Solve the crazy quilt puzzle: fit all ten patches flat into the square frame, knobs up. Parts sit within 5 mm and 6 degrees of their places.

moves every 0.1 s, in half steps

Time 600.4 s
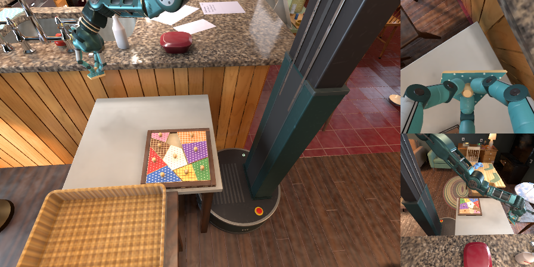C550 R397612428482598502580513559010t500487652i512507652m489506652e481541415

R557516473500450500500t500513493i485491491m516489490
R566520469499440498500t500515492i483490489m517488488
R572522467499434498500i482489488m518488487
R573522464499430498500i482489488m518488487
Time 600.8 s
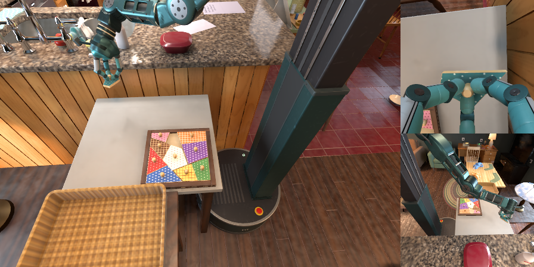C550 R410616422483598495551513585009t500487652i512507652m489506652e489549415

R571522465500430497500m518488488
R570524466500430497500m518488488
R568524468499430498500m518488488
R565524467500430500500m518488488
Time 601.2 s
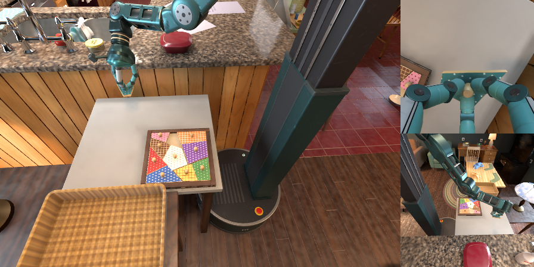C550 R427621413488598487494513599009t500487652i512507652m489506652e492552414

R562522469504430502500m518488488
R558522470511436515500i482489488m518488488
R552520472518442529500i482489488m518488488
R548518475524448537500i482489488m518488488
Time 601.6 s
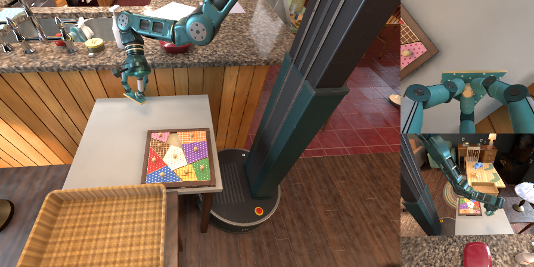C550 R439626407479597491448497585009t500487652i512507652m489506652e502561407

R547516476526450538500t500513493i485491490m515490490
R547518476528446534500t500512494i487492492m513491492
R545520474529442526500t500511495i488492493m512491493
R545522474527440517500t500512494i487492492m513490492
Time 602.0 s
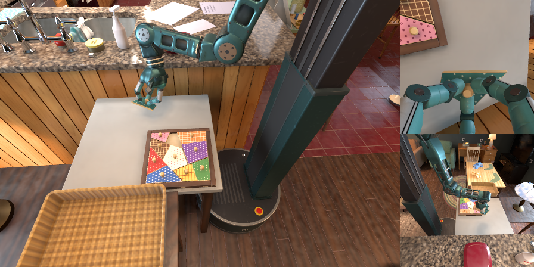C550 R449630402459591496422467553010t500487652i512507652m489506652e522570398

R544524472527438510500t500513493i485490491m515489490
R543524471528438502500t500515492i483489489m517488488
R542524472528436497500t500516491i482489488m518488487
R540524473525436494500i482489488m518488487
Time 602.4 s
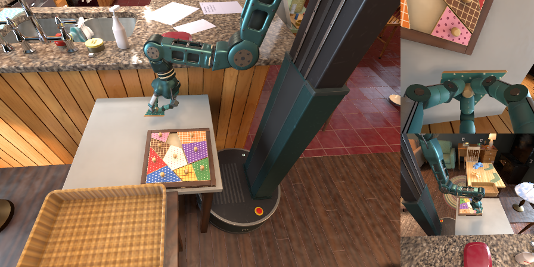C550 R458635396459591495409459510009t500488652i512507651m489506652e531572393

R537524473525436489500i482489488m518488488
R532522472524436485500t500515492i482489488m518488488
R529522472521436482500i482489488m518488488
R524522472520438480500i482489488m518488488
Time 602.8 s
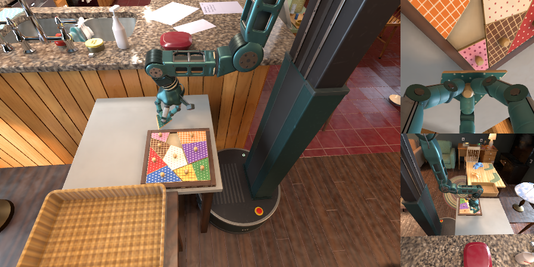C550 R466641390473596494416474452009t500488652i512507651m489506652e533572391

R522520472519438476500i482489488m518488488
R519520471519440471500i482489488m517488488
R516520471518442467500i482489488m517488488
R513516473517444465500i482489488m517488488
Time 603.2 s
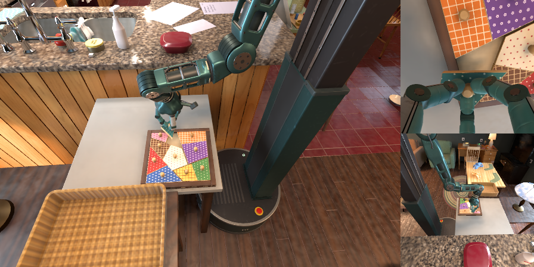C550 R471645384494600500439496420009t500488652i512507651m489506652e525571387

R510514473515448469500t500511495i488492493m512491493
R508518474511454477500t500511494i487491492m513490492
R508522477507460485500i488492493m512491493
R507528485502474493500t500511494m512491492
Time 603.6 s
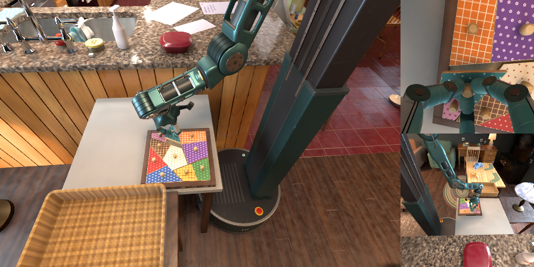C550 R473649379510599510473512405009t500487652i512507652m489506652e518568381

R505530494500488497500m512491492
R500520497i487491492m513490491
Ri488492492m512491492
Ri488492493m512491493
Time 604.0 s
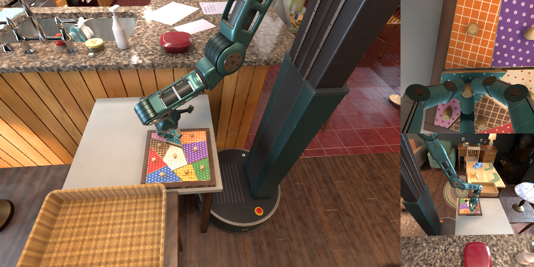C550 R474654378511599511478513403009t500487652i512507652m489506652e516568379

Ri488492493m512491493
R501500502498500501500i488492493m512491493
R501502502i488492493m512490492
R501504502498500504500i488492493m512490492
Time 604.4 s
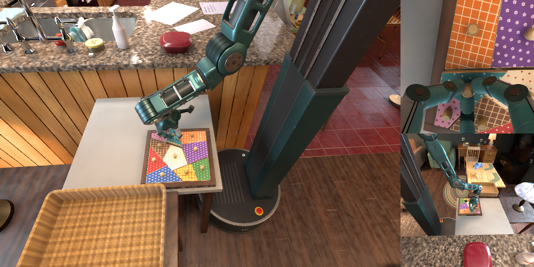C550 R474654378510599510478512403010t500487652i512507652m489506652e517568380

R498506501i488492493m512490492
R500506500i488492493m512490492
R499506498i488492493m512490492
R500506500i488492493m512490492
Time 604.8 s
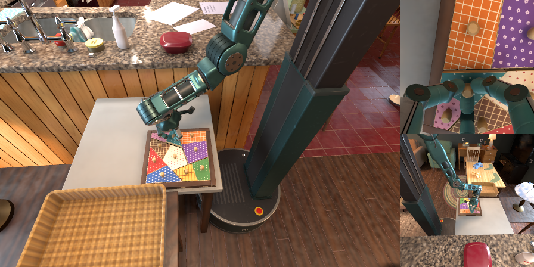C550 R474655378509599509478511403010t500487652i512507652m489506652e517568380

R500506500i488492493m512490492
R500508500i488492493m512490492
R500508500i488492493m512490492
R500506500500498500500i488492493m512490492
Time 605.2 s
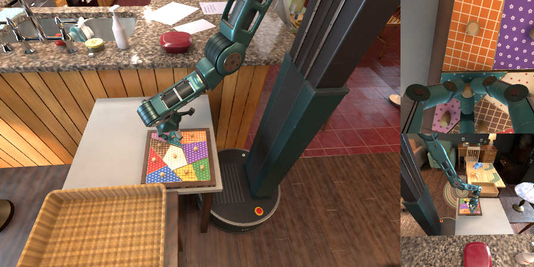C550 R474657378509599509478511403010t500487652i512507652m489506652e516567379

R498504501i488492493m512490492
Ri488492493m512490492
R500502500i488492493m512490492
R500502500i488492493m512490492
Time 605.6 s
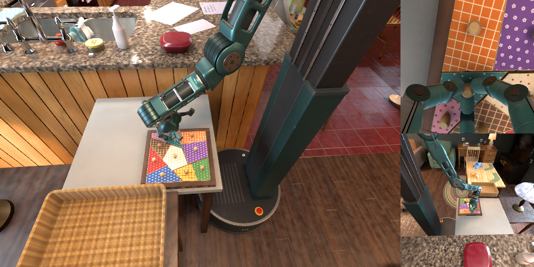C550 R474658379509599509479511403010t500487652i512507652m489506652e516567379

Ri488492493m512490492
Ri488492493m512490492
R500500500i488492493m512490492
Ri488492493m512490492
Rt500508496i491494495m509492494
Rt500503499i497498499m503497499
Rt500499500i501500500m499500500
Rt500499500i501501500m499501500
Rt500498499i501501499m498501499
Rt500498500i502501500m498501500
Rt500495500i504502500m495503500
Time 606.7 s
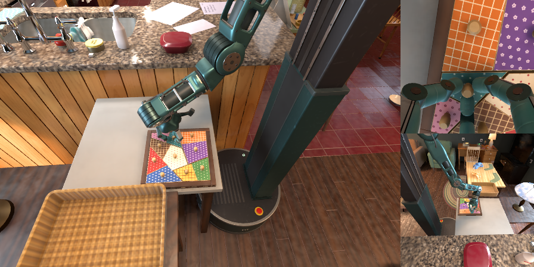C550 R474658379509599509479511403016t500484652i515509652m487508652e515567379

hold
hold
Rm497502500
R500498500t500497500i502501500m495503500
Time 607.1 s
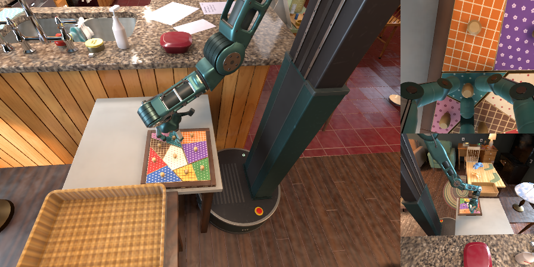C550 R474658379509599509479511403024t500480652i518510652m483510652e515567379

R500482500t500491500i507504500m490506500
R500464500t500492500m493504500
R500448500
R497436500
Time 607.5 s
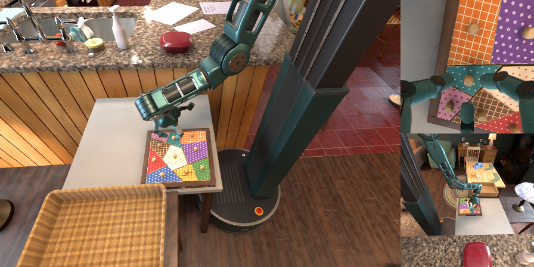C550 R473650378509599509479511403039t500472652i524514652m475514652e520569381

R480434497497500502500
R464440494495500506500
R478462497492500509500
R501484502488500511500
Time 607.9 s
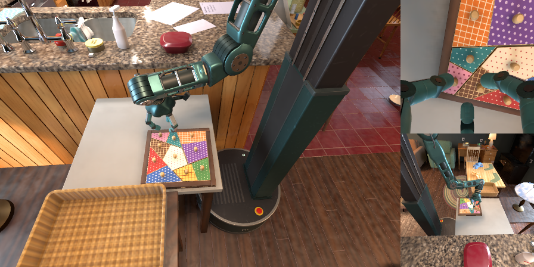C550 R469638378504600504478505403040t500472652i524514652m475514652e522570383

R525496507490500507500
R535500507494500505500
R524500505
hold
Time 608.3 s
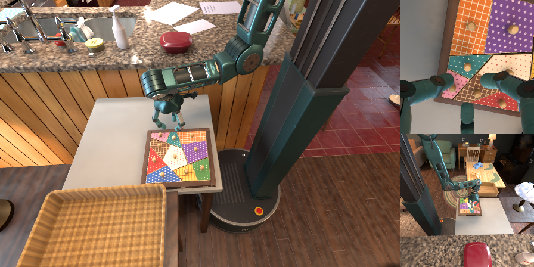C550 R474638379500600500478500402040t500472652i524514652m475515652e530572386

hold
hold
R500500500
R500496500500500503500
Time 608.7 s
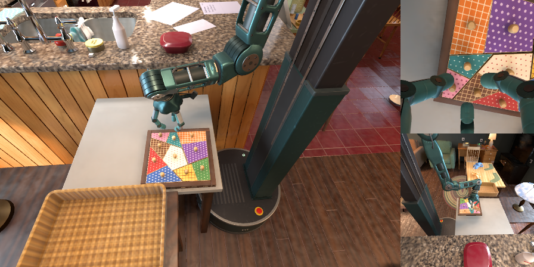C550 R473638378500600500478500402040t500472652i524514652m475515652e530572386

R492480499497500510500
R480460497497500517500
R471444494497500522500
R465436493496500528500
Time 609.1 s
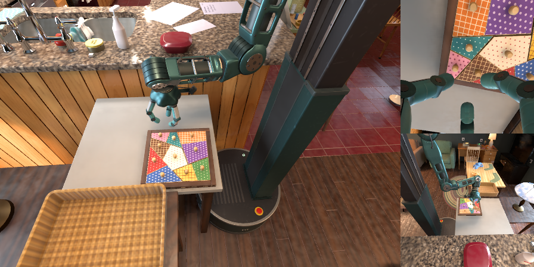C550 R469630378488599498478495402040t500472652i524514652m475515652e533572387

R471444494496500525500
R479458495496500518500
R489478498497500510500
R496494501
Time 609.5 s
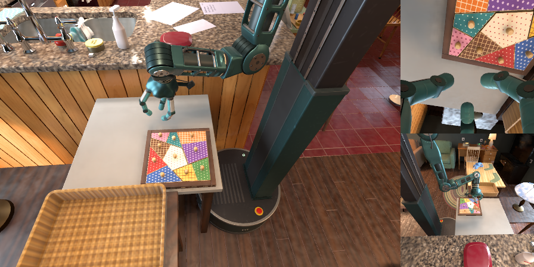C550 R464620377475597495479489403040t500472652i524514652m475515652e535573388

hold
hold
hold
hold
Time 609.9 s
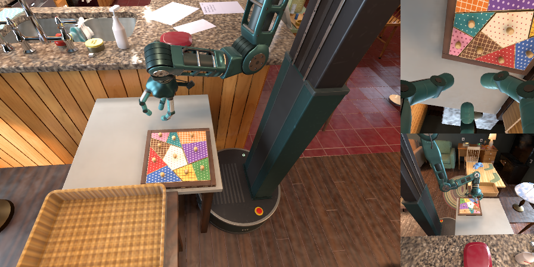C550 R464620377475597495479489403040t500472652i524514652m475515652e535573388

hold
hold
hold
hold
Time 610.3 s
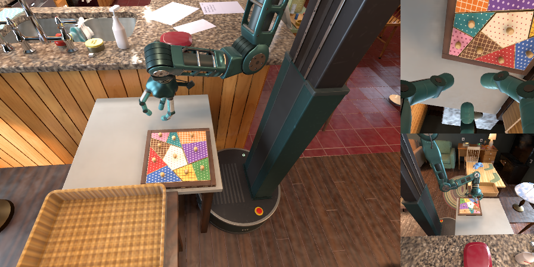C550 R464620377475597495479489403040t500472652i524514652m475515652e535573388

done
